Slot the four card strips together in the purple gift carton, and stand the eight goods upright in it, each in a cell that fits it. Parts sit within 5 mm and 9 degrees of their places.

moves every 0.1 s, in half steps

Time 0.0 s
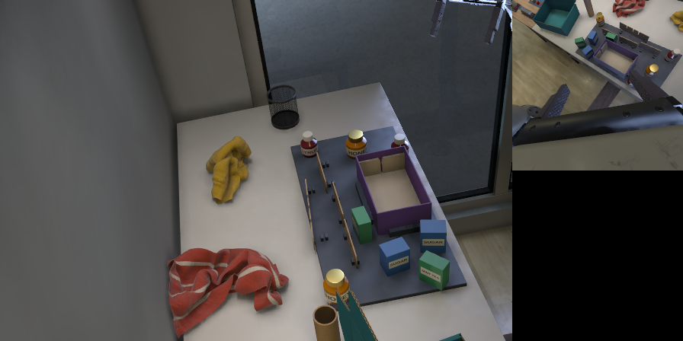C540 R580682547461571441421506560110e642718605

hold
B495500500
B482500500
B468500499
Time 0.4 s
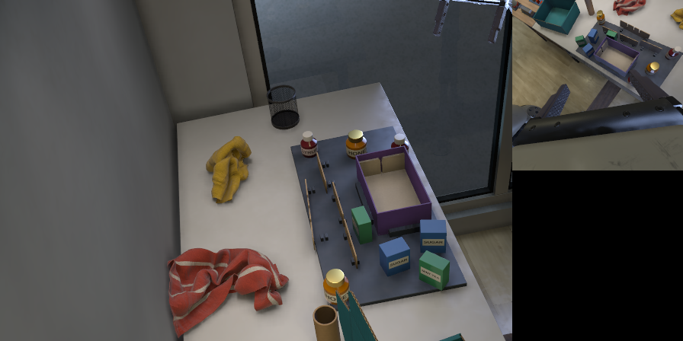C540 R582683548461571441421507560110e645718606

B463500499
B470500500
B485500500
hold
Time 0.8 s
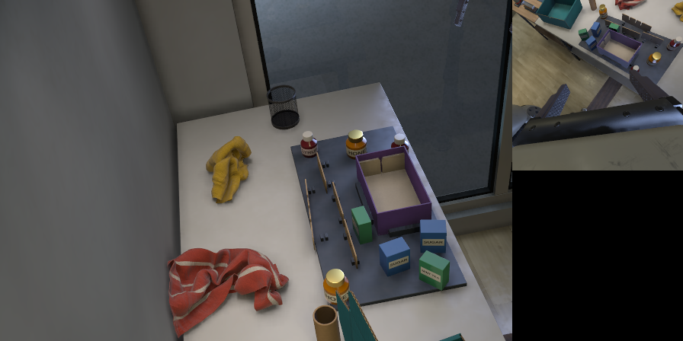C540 R594682554461571441421506561110e656718612

hold
hold
hold
hold
hold
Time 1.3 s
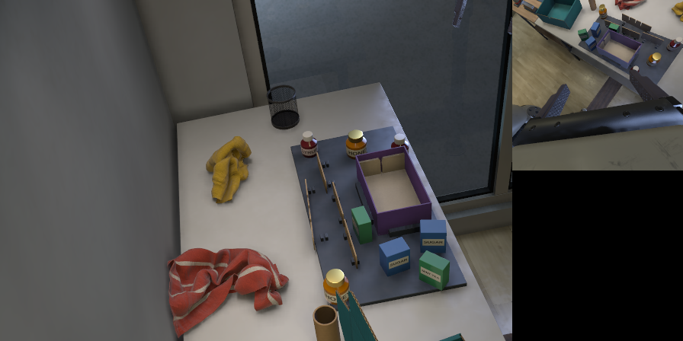C540 R593682553461571441421506561110e656718611

R488500493500498500460e506484501
R471500486501496498460e505472503
R447502475503492499460e473464499
R426502465504488500500
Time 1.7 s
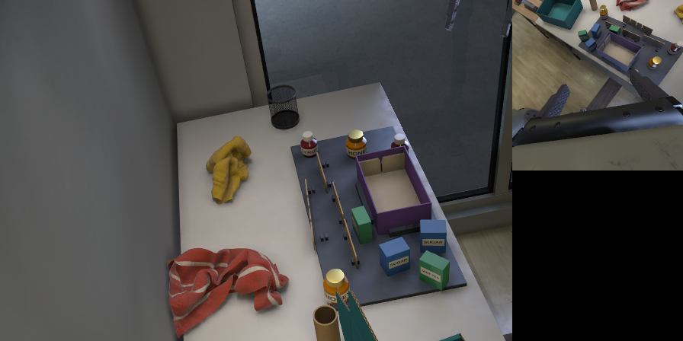C540 R587682550464572441419506558104e654713612

R409504458505486498460
R404504455505484498460
R403506452505484498460
R402508454505484498461
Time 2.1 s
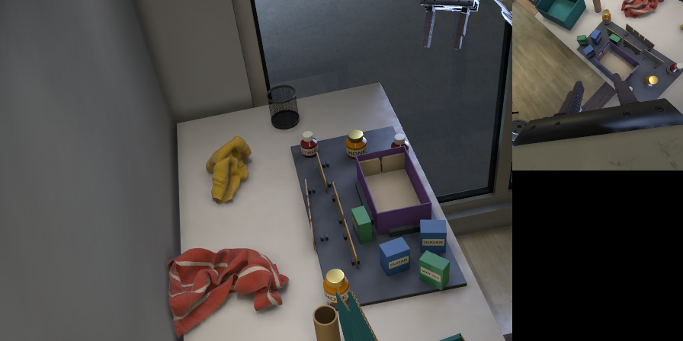C540 R567683541472575440412506548046e634707608

R402510454506484501500
R402512454506486501500
R402514454504486500500
R402518454504484500500
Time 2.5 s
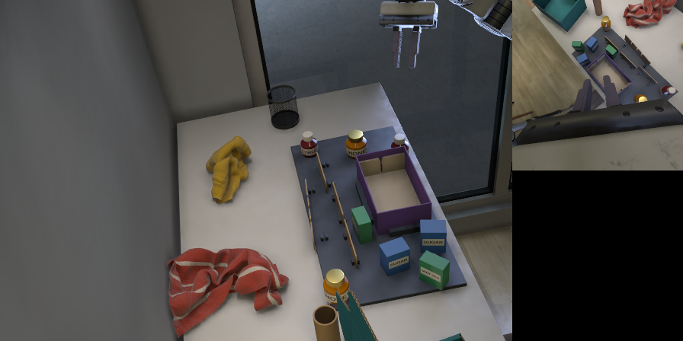C540 R545686531480578440407505537022e615701599

R402522454506484501500
R404526455506484501500
R405530456506484501500
R407536457506484501500
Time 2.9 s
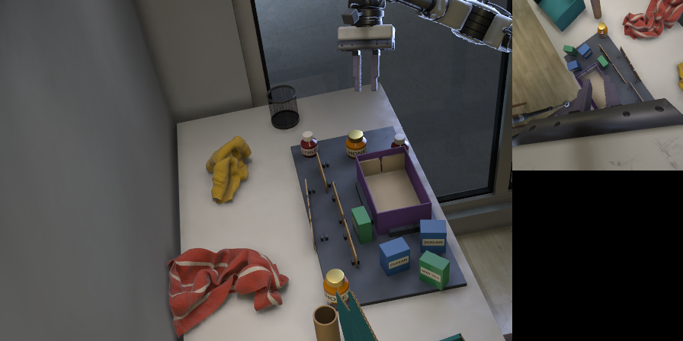C540 R524692522488580442403504525022e598697585

R409544458506484501500
R412552460505484503500
R418562463505484503500
R426572468505484503500
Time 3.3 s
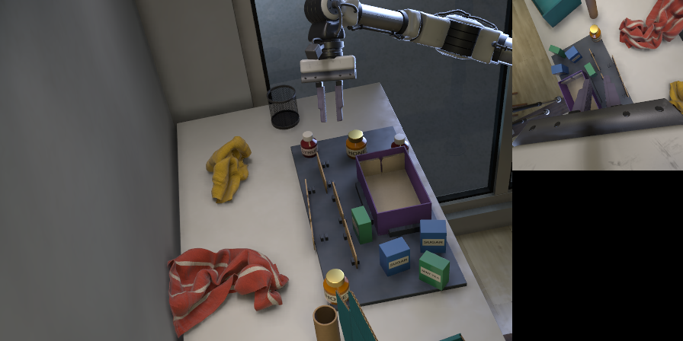C540 R507701514494583444401502514022e585696569

R440584473505486503500
R453590481505486503500
R472580489505488503500
R487562495503492502500
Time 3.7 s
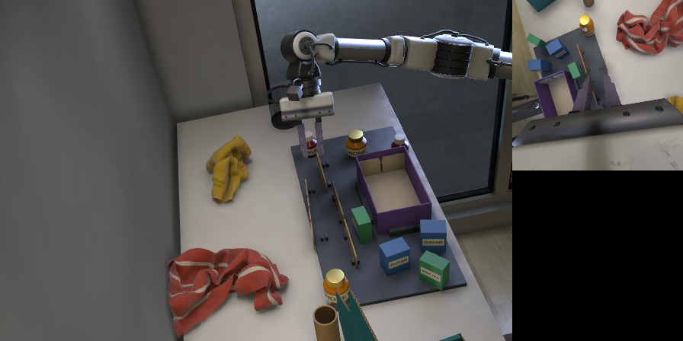C540 R495721508500585447400501502022e579701558

R496540500502494501500
R498522499
R501508498502500501500
R500502500
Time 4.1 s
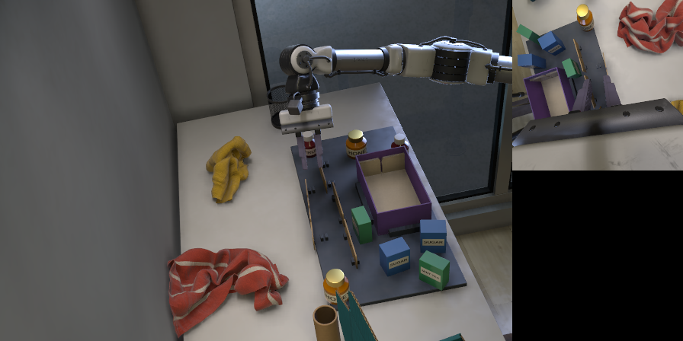C540 R494727508501585448400500499022e578703557

hold
hold
hold
R496510500
R491526500
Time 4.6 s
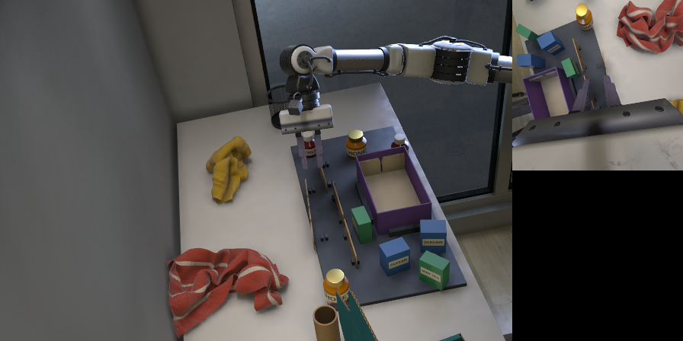C540 R494728508500586449400500499022e578704557

R485548498
R479564497498498499500
R480574498
R485578498
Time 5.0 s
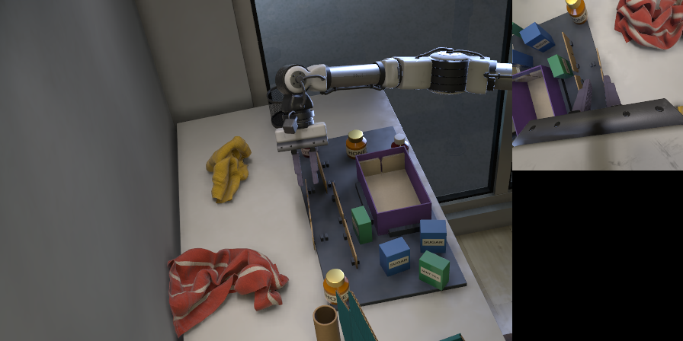C540 R490741508501585448400501498022e576709554

R489578499499500502500
R494574499
R497562501
R500544500500500500478
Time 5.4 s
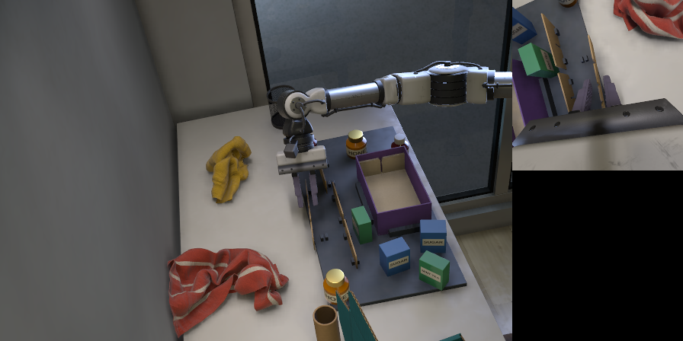C540 R489756508501585448400500498022e577717553

R500524500
hold
hold
hold
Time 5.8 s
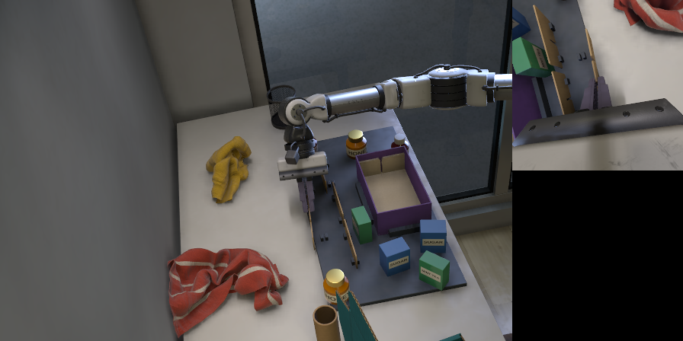C540 R489760508501585447400500498002e577719554

R500500500
hold
hold
hold
R500486500
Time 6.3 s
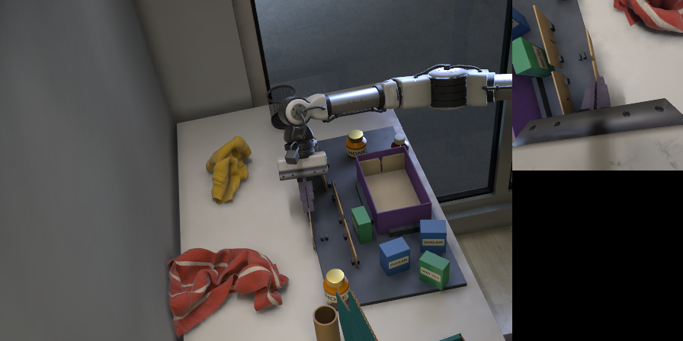C540 R489760508501585448400500498001e577719554

R500468500500502500500
R500446500500510500500
R502434501500520500500
R506442501500538500500
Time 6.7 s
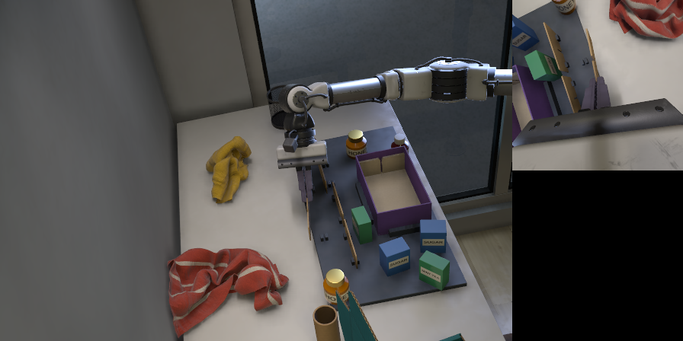C540 R489749508497585448400500506001e578714557

R514458503500554500500
R520470505498560499500
R525474505498562499500
R531478506499562497500
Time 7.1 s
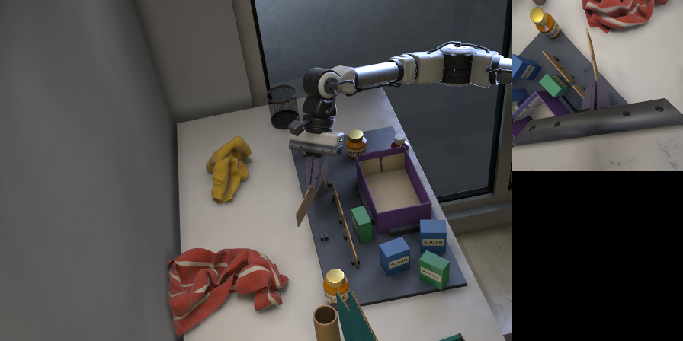C540 R492742508478585452409500542001e586715573

R533482507499560497500e536492550
R535486508500560500500e530494540
R536490509500562500500e527488534
R536490509499562497500
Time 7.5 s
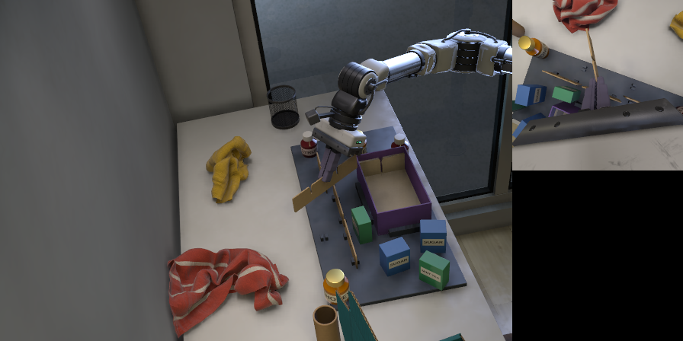C540 R500738510457585470442500582001e594713582

R536492509499562497500
R536496509501562498500
R538496510500562500500
R538496510500562500500
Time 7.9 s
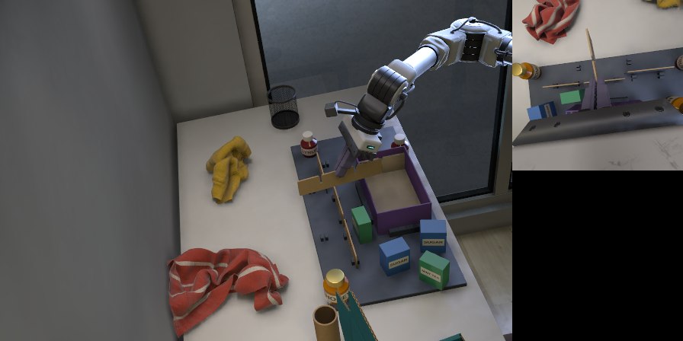C540 R508736512448585492485501599001e596707584

R538498510499562497500
R538498510499562497500
R538498510500562500500
R539500508500562500500
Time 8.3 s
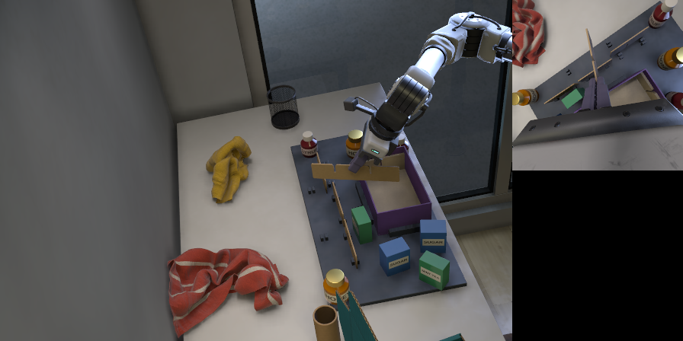C540 R517736514450585515531501595001e593701581

R539500508501562498500e483454470
R539500508501562498500e489422466
R540500511501562498500e495414465
R540502511501562498500e496426463
